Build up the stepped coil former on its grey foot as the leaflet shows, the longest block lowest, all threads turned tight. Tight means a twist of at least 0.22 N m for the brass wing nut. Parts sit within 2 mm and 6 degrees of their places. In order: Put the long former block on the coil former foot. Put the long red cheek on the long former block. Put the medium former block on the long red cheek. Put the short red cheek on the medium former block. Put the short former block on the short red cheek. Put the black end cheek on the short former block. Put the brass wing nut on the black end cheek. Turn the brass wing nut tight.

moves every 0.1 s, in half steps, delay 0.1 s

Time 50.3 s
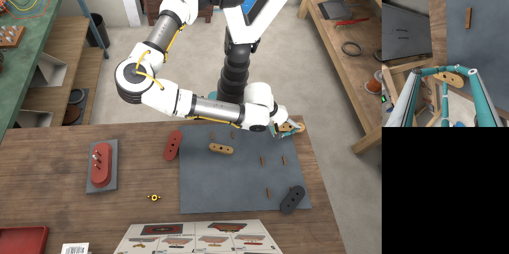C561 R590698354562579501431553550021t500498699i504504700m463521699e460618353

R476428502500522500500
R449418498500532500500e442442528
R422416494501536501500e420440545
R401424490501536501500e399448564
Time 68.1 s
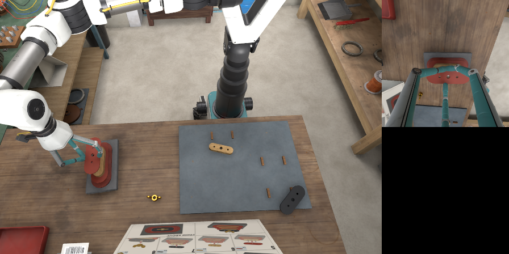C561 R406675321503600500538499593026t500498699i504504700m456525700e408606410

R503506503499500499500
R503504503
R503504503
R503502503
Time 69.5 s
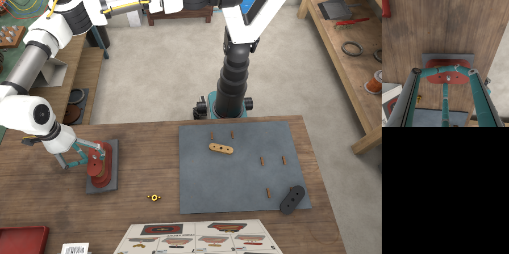C561 R406681321503600500538499593026t500498699i504504700m456525700e408607411

R503524503497500500500
R503518503
R503512503
hold
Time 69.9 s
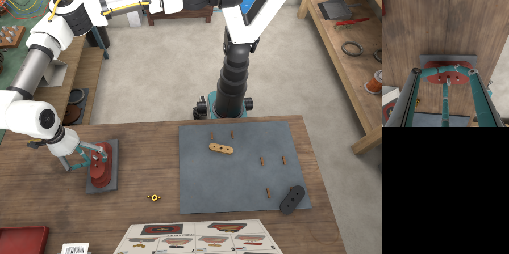C561 R406686321503600499538500593026t500498699i504504700m456526700e408608411

hold
hold
Rt500495501i501499500m489506500
hold
Ri501499499
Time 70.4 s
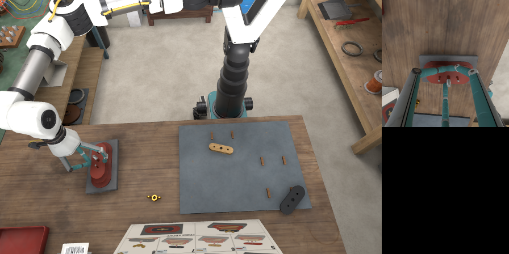C561 R406687321503600499538500593027t500497699i504504700m456526700e408608411

Rm490506499
Rm496502500
Rm499500500
Rm502499500
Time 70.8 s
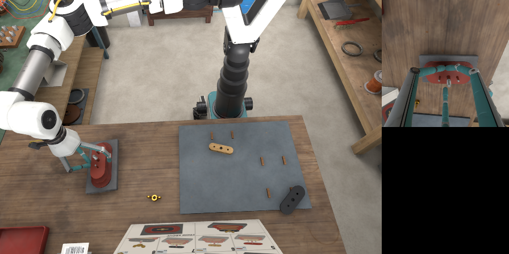C561 R406687321503600499538500593041t500493700i506503700m442534699e408608411

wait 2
R499484501
R496468501
R497450503497496503500
R503440506493494507500
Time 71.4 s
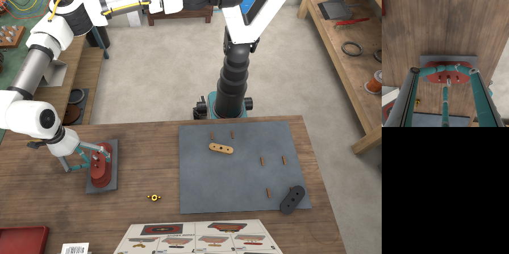C561 R405685321503600499538500593040t500493700i506503700m444533699e408608411

R516446507486486514500
R526456511478482523500
R538468512472478526500
R548474513469478529500
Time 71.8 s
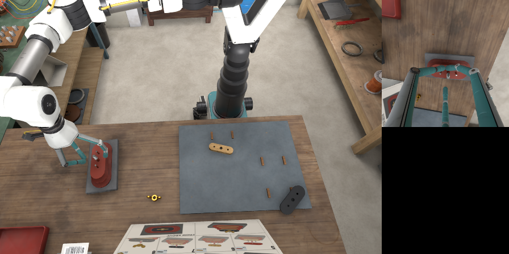C561 R406677321496600491531509595040t500493700i506503700m444533699e407606417

R561480515469478529500
R571484516469478529500
R582486519469476529500
R595488520471476527500
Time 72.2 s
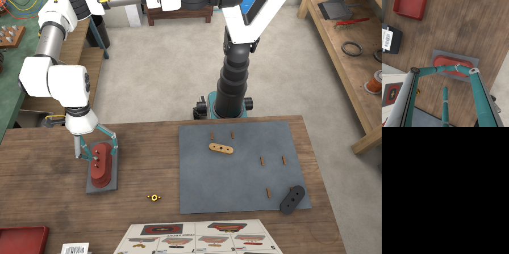C561 R414673321481594472515531594040t500493700i506503700m444533699e405607428

R611492521472474523500
R625494521479472516500
R633496521493472507500
R636496518506472500500
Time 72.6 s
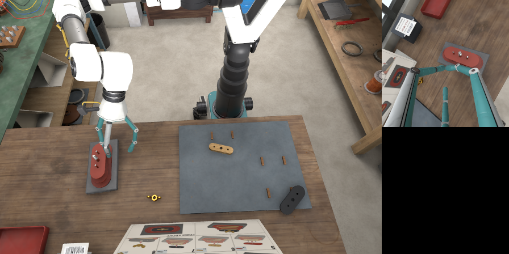C561 R431671323474584453495547588040t500493700i506503700m444533699e404607433

R637498514517472494500
R637502514523472491500
R636504515525472491500
R635508514524472490500e524490406
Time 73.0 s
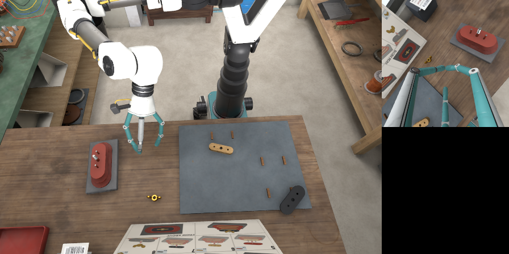C561 R456672326483588455481542589040t500493700i506503700m444533699e406606421

R635510514524470487500e524484415
R632512514521470484500e529488422
R629516517518468479500
R625520515515468473500
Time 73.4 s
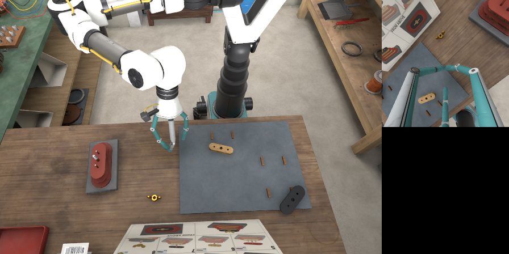C561 R479674329496594466468531589040t500493700i506503700m444533699e411605404

R613522513509468467500
R602526513507468465500
R589528511504468462500
R579530510501468462500
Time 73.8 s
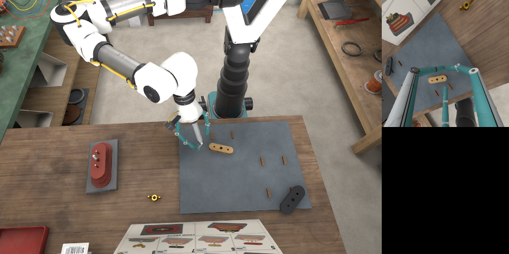C561 R501678331517595474456531584040t500493700i506503700m444533699e414607397

R567534509499468460500
R557536508497470460500
R541536506495472465500
R528534502493476470500
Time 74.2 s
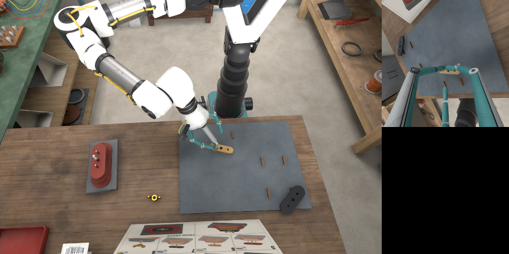C561 R515684333543588481449541575040t500493700i506503700m444533699e413612399

R516528501493482476500
R507524501494488483500
R503518503496494490500
R503512503
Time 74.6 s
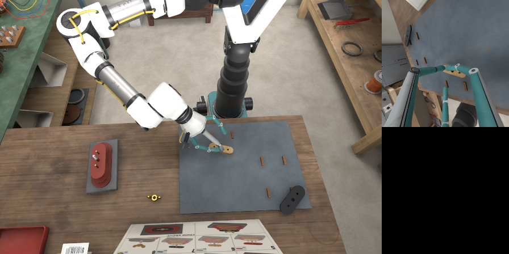C561 R520689333558580484447552567040t500493700i506503700m444533699e412615402

R503506503
R503502503
hold
hold
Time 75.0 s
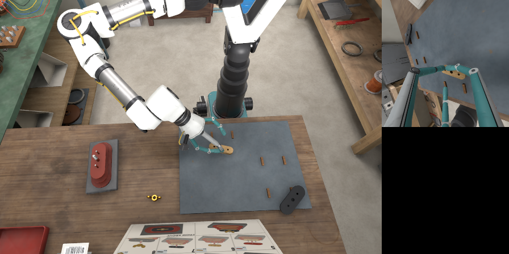C561 R520691333559579484447553566040t500493700i506503700m444533699e412616403

R503512503t500503500i497498500m503498500
R500524503501498501500t500505500i496498500m505497500
R500534503e503504494
R501534501t500503499m505497500
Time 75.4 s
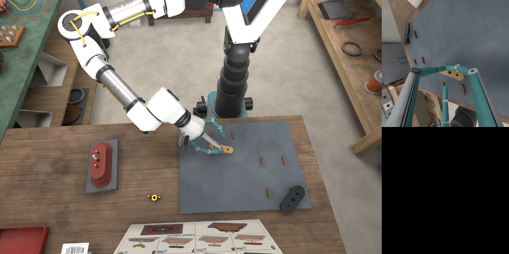C561 R520694333559579484447553566035t500495700i505504701m447531699e412617403

R503528503m505497500
R503520503m505497500
Rm504497500
R501504501m504497500
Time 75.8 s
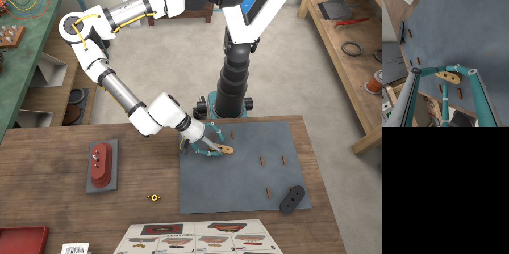C561 R520699333559579485447553566031t500496700i504504701m453527699e413617401

Rm505497500
Rm505498500
Rm505498500
Rm504498500
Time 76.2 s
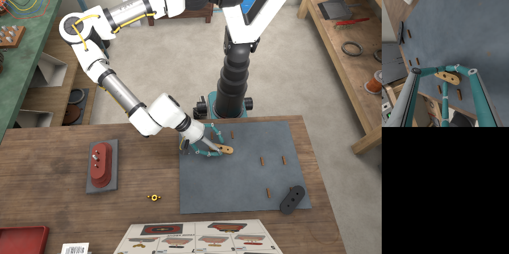C561 R520699333559579485447553566026t500496700i504504701m459524699e413618401

Ri498497499m504497500
Rm504497500
Rm504497500
Rm504498500
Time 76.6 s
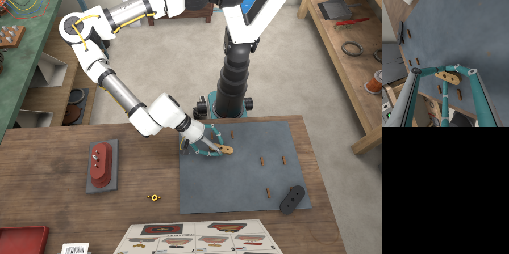C561 R520699333559579485447553566022t500495700i504504701m464521699e413618401

Rm504498500
Rm504498500
Rm504498500
Rt500504498i495495497
Rt500509497i489492495m509495498
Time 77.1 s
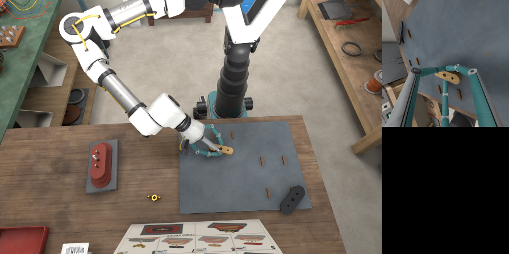C561 R520699333559579485447553566019t500495700i505504701m468518700e413618401

Rt500513495i483489492m515492497
Rt500514494i483489491m516491496
Rt500511495i485490493m512493497
Rt500510496i486490493m511494497
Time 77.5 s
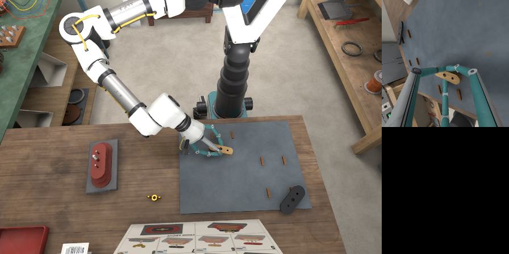C561 R520699333559579485447553566016t500497699i504504700m469517699e413618401

hold
hold
R503482503m511494498
R500464503499504501500
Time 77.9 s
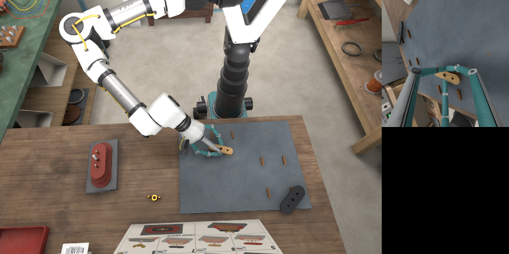C561 R520699333559579485447553566017t500497699i504504700m469517699e413618401

R492440503499514501500
R480424503500524500500
R455412503500532500500
R431410502500536500500
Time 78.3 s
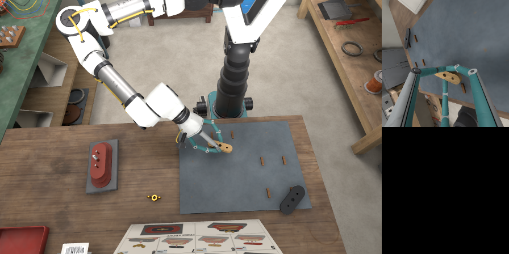C561 R517689333557579479453553571017t500497699i504504700m469517699e411615405

R408418500500536500500
R395430499500534500500
R385442495500532500500
R383450495500532500500
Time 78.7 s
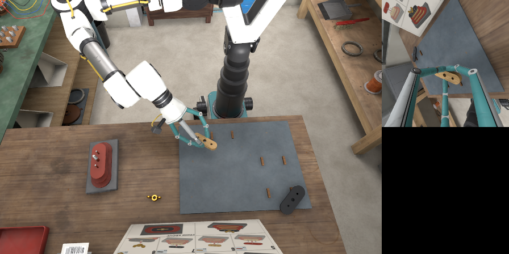C561 R500676332552579467469553579017t500497699i504504700m469517699e406609420

R378460493500530500500e490486593
R377466495500530500500e496492588
R375472493500528500500
R375474493500528500500
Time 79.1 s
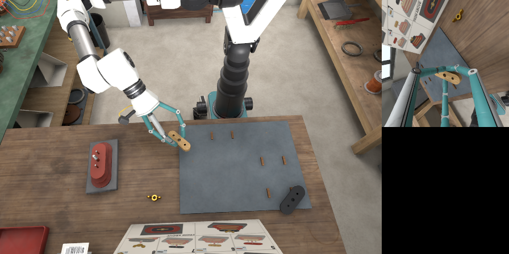C561 R478670330545579459484553583017t500497699i504504700m469517699e404606437

R374480495500528500500
R374484495499528501500
R373486493499528501500e505498547
R374488492499530501500e505502541
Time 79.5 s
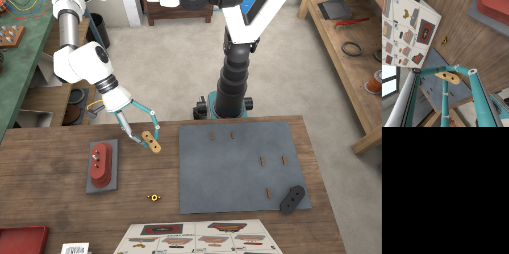C561 R456667328538579452498553585017t500497699i504504700m469517699e404604448

R374492492500532500500e505500532
R375498493500534500500e505500524
R375500493499538501500e505496521
R383504495499540501500e503498520
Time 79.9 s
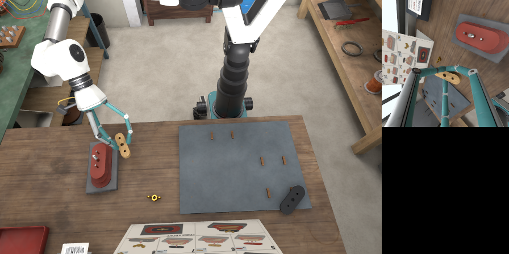C561 R433666326528579445514553584017t500497699i504504700m469517699e405604454

R405508497500538503500
R432510498500536500500
R462508499499528501500
R483506500499522501500
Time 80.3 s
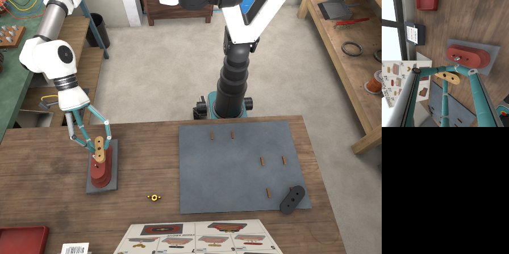C561 R416668325515579440533553578017t500497699i504504700m469517699e406603457

R496502501499514501500
R500502503501510501500
hold
hold
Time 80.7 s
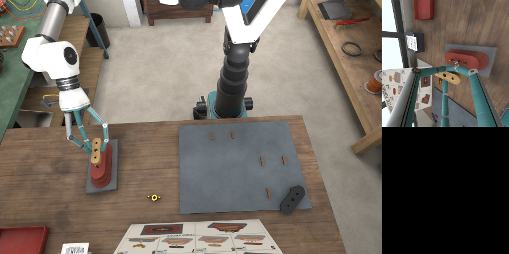C561 R413669325509579439539553575017t500497699i504504700m469517699e406602458

hold
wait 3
R504494501
hold
hold
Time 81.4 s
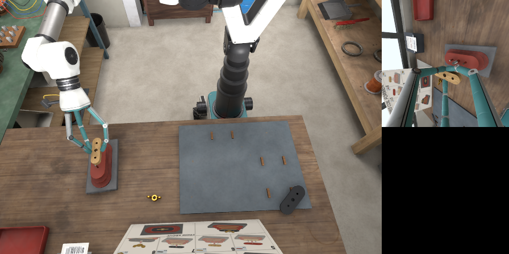C561 R414669324509579439539553575017t500497699i504504700m469517699e406602458

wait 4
R496502501
R490506502
R483512500
R479516499500498500500
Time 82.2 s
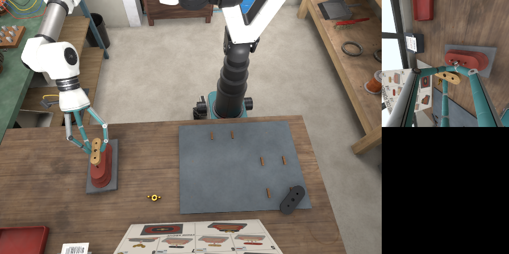C561 R413669324509579440539553575017t500497699i504504700m469517699e406602458

R479518499
R482518499503500500500
R487512499
R494510500
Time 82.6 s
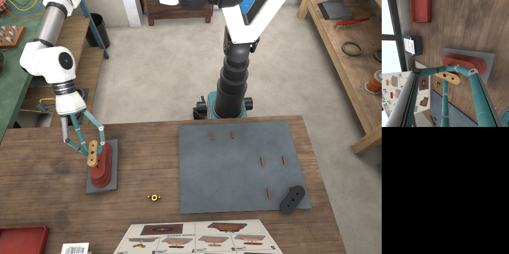C561 R409673324510579440539553576017t500497699i504504700m469517699e406603456

R497508503
R500508503
R501506504
R503506503
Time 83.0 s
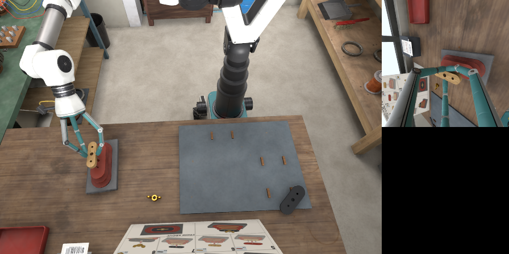C561 R408675324509580441539552576017t500497699i504504700m469517699e405603456

R503504503
R503504503
hold
hold
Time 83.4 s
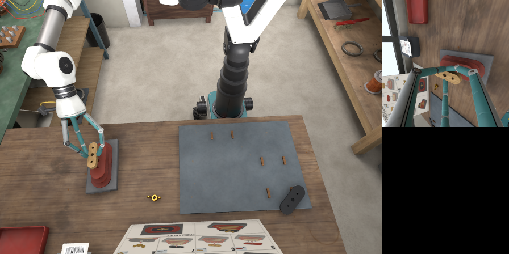C561 R408677324509580441539552576017t500497699i504504700m469517699e405603456

hold
R504506501
R504514501
R503522500
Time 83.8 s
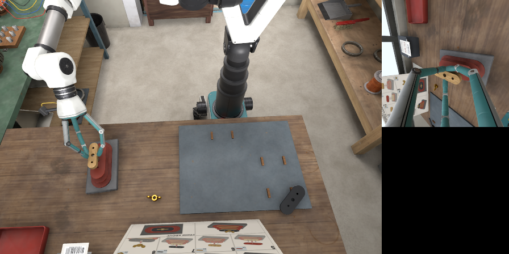C561 R408678324509580441539552576017t500497699i504504700m469517699e405603455

R503526503
R503528503
R503528503
R503524503
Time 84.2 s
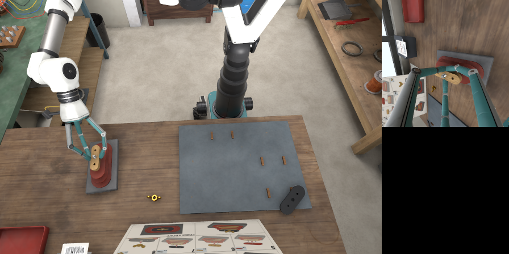C561 R408683324509580441539552576017t500497699i504504700m469517699e405603454

R503516500499498501500
Re499510496
hold
hold
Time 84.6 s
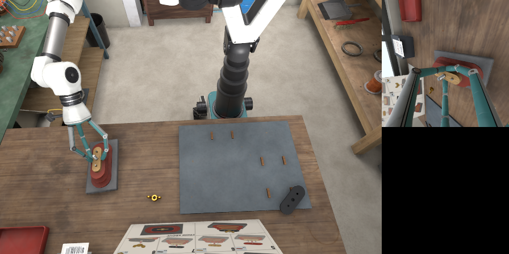C561 R408686324509580440538552576017t500497699i504504700m469517699e405604454

R503498503
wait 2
Rt500497500i502499499m491505501
hold
Rm491506501
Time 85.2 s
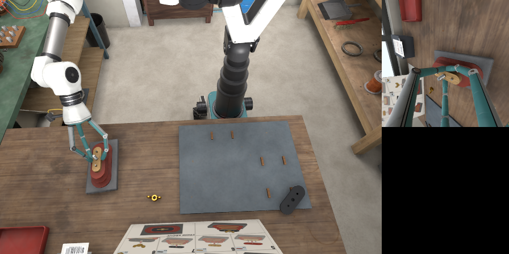C561 R408686324509580440538552576018t500496699i504504700m468518699e405604454

Rm492505500
Rm493505499
Rm493504499
hold
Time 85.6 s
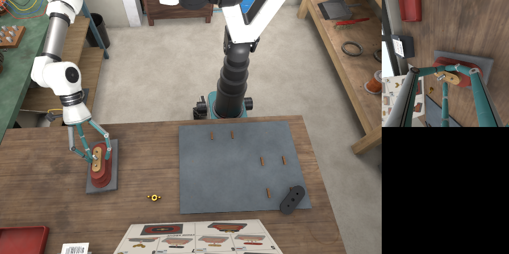C561 R408686324509580440538552576030t500494699i505503699m456525700e405604454

hold
hold
R500484500
R499468501501502501500
R503450500503506503500
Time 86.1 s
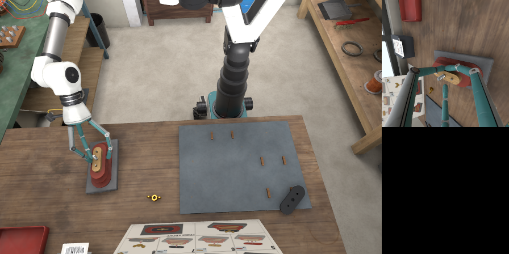C561 R408686324509580440538552576033t500494699i506504699m452528699e405604454

R514440500503510506500
R547440495504520513500e500488486
R578446489505528521500e497492469
R607456481502532521500
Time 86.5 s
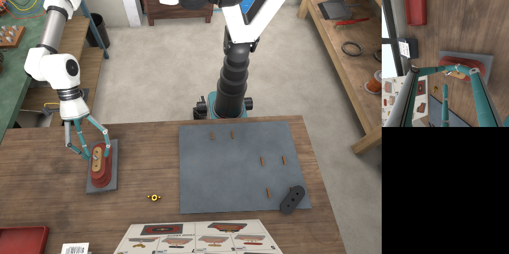C561 R409677324504581441541552575033t500494699i506504699m452528699e405602454

R624462476497532520500
R631472477495530511500
R635478475494524506500
R635484475493520499500
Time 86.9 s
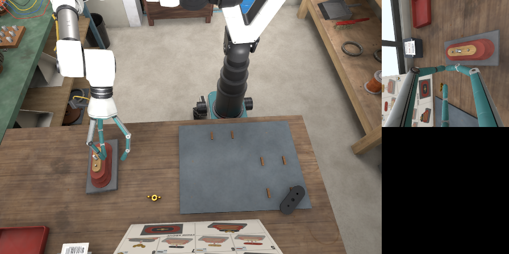C561 R428671320484580442547558567033t500494699i506504699m452528699e404603443

R637488477493516493500
R635492475493512487500
R635494475495510482500
R634496477495508479500
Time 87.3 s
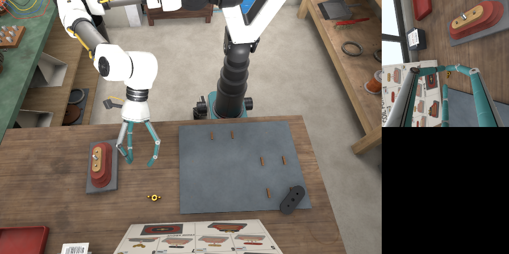C561 R451669315480578441556559559033t500494699i506504699m452528699e405607423

R634498477495506476500e527512406
R635500478494506475500e533514409
R634500477493504473500e536514415
R633504478493504473500
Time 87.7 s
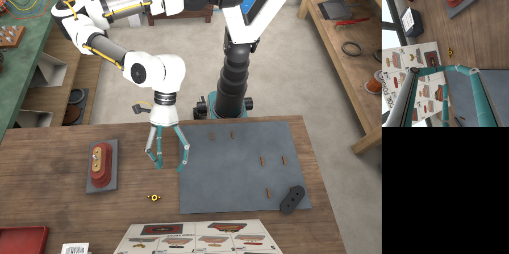C561 R474669310488579439566552554033t500494699i506504699m452528699e410610405

R633506478493504473500
R633506478495504473500
R634506477500504472500
R633508475505504472500e564522417
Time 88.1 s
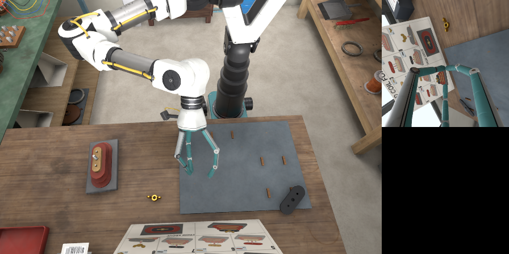C561 R498670306499577436575543551033t500494699i506504699m452528699e418614389

R631508474511506474500
R633510473517506477500
R634510474524506478500
R633514473529508481500e602520415
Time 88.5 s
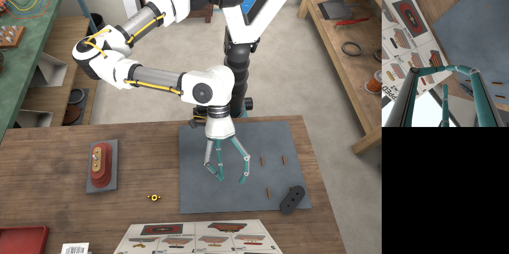C561 R521672301509580441582528550033t500494699i506504699m452528699e431618373

R631514471535510484500e611516418
R625516471541510490500e621512422
R617516471542512494500e628510429
R604518473544512498500
